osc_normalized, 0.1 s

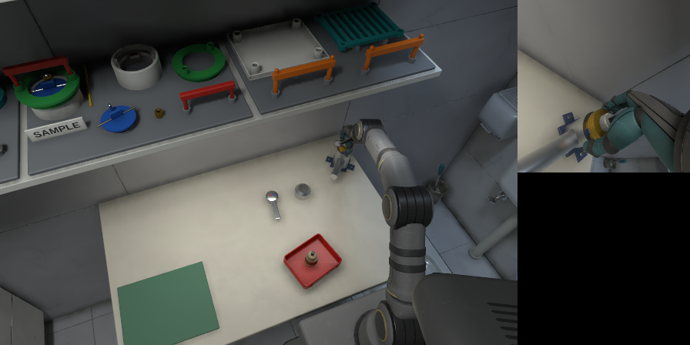R 625 -177 102, -3 0 -100, 95 -31 -3, 54, tips 13 6 105, 18 72 106, 3 73 105. Base. Camera -10 374 1053, 54 -21 -81, -34 -94 1

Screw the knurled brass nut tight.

[0.000, -0.001, 0.005, 0.000, -0.001, 0.281, -0.27, -0.003, 0.015, 0.000, 0.000, -0.012, 0.000, 0.000, -0.015, 0.000, 0.000, 0.000, 0.000]
